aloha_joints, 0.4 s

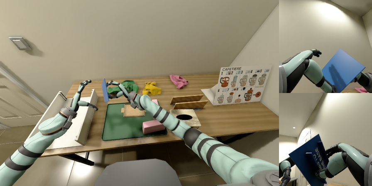R joints 37 13 -40 90 140 -17 -44, 462 136 1092, -8 99 -13, 74 15 65, 51, tips 13 8 105, 17 72 106, 3 72 105. L joints -1 51 -11 127 -27 0 122, 431 189 1102, 46 -85 -25, -72 -19 -67, 81, tips 13 31 90, 18 -110 90, 3 -110 91. Torso joints 314. Base. Head -4 43. Camera 105 -4 1444, 69 -5 -73, -7 -100 1
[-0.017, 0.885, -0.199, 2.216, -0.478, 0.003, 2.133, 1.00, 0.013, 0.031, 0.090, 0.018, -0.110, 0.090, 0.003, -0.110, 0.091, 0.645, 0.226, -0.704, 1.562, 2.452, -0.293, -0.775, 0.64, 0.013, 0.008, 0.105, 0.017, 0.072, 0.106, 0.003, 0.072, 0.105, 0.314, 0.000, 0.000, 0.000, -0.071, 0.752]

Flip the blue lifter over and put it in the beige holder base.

[-0.003, 0.874, -0.214, 2.207, -0.479, 0.003, 2.129, 1.00, 0.013, 0.031, 0.090, 0.018, -0.110, 0.090, 0.003, -0.110, 0.092, 0.646, 0.229, -0.705, 1.562, 2.454, -0.294, -0.773, 0.45, 0.013, 0.023, 0.103, 0.017, 0.063, 0.105, 0.003, 0.067, 0.105, 0.314, 0.000, 0.000, 0.000, -0.072, 0.752]
